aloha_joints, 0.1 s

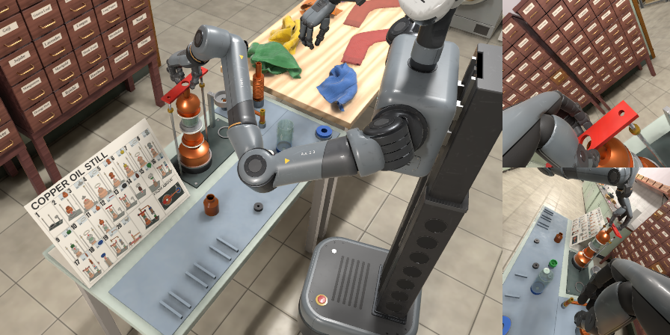R joints 51 145 -44 144 156 -42 -43, 365 -297 1119, 0 0 -100, 67 74 0, 9, tips 17 34 123, 25 60 124, 6 59 125, -13 40 67. L joints 63 33 -40 97 41 -85 42, 667 28 1127, 7 -1 -100, -96 28 -7, 28, tips 17 -26 123, 26 -70 125, 6 -70 124, -14 -43 56. Torso joints 686. Base. Camera 141 992 1956, 22 -63 -74, -95 -32 0
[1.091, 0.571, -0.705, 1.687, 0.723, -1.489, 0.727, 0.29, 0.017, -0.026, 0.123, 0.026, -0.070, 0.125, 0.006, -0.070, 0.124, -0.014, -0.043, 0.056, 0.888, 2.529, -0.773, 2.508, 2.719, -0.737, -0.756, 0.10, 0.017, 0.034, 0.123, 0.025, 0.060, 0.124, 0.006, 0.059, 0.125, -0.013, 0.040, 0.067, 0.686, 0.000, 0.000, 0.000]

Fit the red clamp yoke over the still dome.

[1.106, 0.564, -0.722, 1.668, 0.726, -1.500, 0.711, 0.14, 0.019, -0.044, 0.118, 0.025, -0.061, 0.122, 0.006, -0.063, 0.122, -0.013, -0.043, 0.056, 0.888, 2.528, -0.775, 2.507, 2.719, -0.737, -0.758, 0.10, 0.017, 0.033, 0.123, 0.025, 0.060, 0.125, 0.006, 0.059, 0.125, -0.013, 0.040, 0.066, 0.686, 0.000, 0.000, 0.000]
